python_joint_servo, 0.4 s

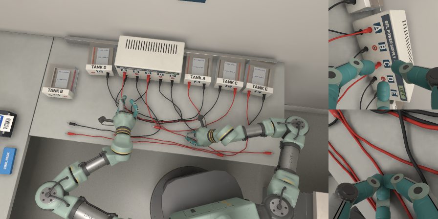R joints 64 43 -85 131 74 -68 -141, 393 -35 17, 20 56 -80, -28 -75 -59, 0, tips 0 -6 149, 6 3 148, -5 3 149. L joints 94 57 -105 130 35 -69 -61, 588 214 189, 89 -19 -40, 43 14 89, 26, tips 0 21 146, 18 -11 146, -18 -10 147. Torso joints 305. Base. Camera 250 121 1242, 24 -5 -97, -22 -97 0
right.servo_j([1.123, 0.752, -1.485, 2.293, 1.298, -1.185, -2.464])
right.gripper.move(0.000)
right.move_thumb(0.000, -0.006, 0.149)
right.move_index(0.006, 0.003, 0.148)
right.move_middle(-0.005, 0.003, 0.149)
left.servo_j([1.643, 1.003, -1.829, 2.261, 0.612, -1.206, -1.056])
left.gripper.move(0.026)
left.move_thumb(0.000, 0.021, 0.146)
left.move_index(0.018, -0.011, 0.146)
left.move_middle(-0.018, -0.010, 0.147)
torso.move(0.305)
base.move(0.000, 0.000, 0.000)

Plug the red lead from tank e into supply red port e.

right.servo_j([1.122, 0.750, -1.487, 2.291, 1.298, -1.186, -2.465])
right.gripper.move(0.011)
right.move_thumb(0.000, 0.010, 0.140)
right.move_index(-0.012, -0.007, 0.136)
right.move_middle(0.014, -0.008, 0.136)
left.move_thumb(0.000, 0.020, 0.147)
left.move_middle(-0.018, -0.010, 0.146)
